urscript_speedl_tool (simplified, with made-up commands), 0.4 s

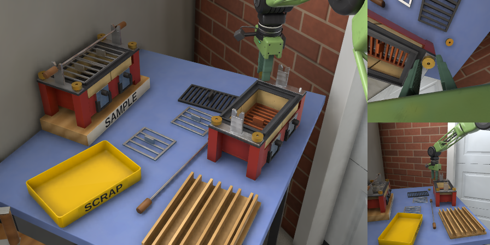R 237 670 1108, 0 100 -1, -14 1 99, 34. Base. Camera 797, 1 60 80, 100 -1 0

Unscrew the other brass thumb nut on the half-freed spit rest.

speedl(in_tool([0.000, 0.001, 0.000, -0.01, -0.01, 1.56]), a=5)
rq_move(172)
set_base([0.000, 0.000, 0.000])
